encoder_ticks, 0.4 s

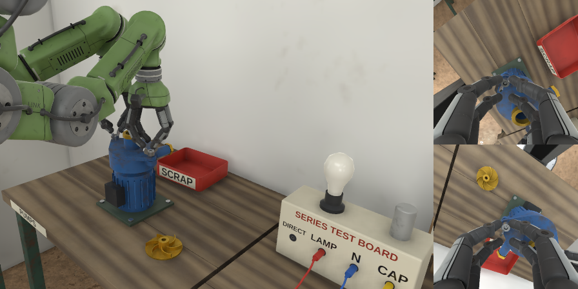R joints -19 -25 82 58 116 153 16, 441 -73 213, 0 0 -100, -48 87 0, 10, tips 19 -13 147, 18 13 146, -18 13 147, -18 -13 147. L joints -19 -24 82 56 63 -152 -131, 448 71 213, 0 0 -100, 83 -55 0, 10, tips 18 13 147, 18 -13 146, -18 -13 146, -18 13 147. Torso joints 818. Base. Camera -141 -732 576, 73 57 -39, 63 -78 4
1831,1758,2982,2710,3366,3787,2229,10,19,-13,147,18,13,146,-18,13,147,-18,-13,147,1829,1778,2983,2683,2765,321,558,10,18,13,147,18,-13,146,-18,-13,146,-18,13,147,818,0,0,2048

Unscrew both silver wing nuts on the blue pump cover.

1830,1762,2948,2725,3396,3750,2647,10,19,-13,147,18,13,146,-18,13,147,-18,-12,147,1829,1784,2941,2706,2741,350,149,9,18,12,146,18,-12,147,-18,-13,147,-18,13,147,817,0,0,2048
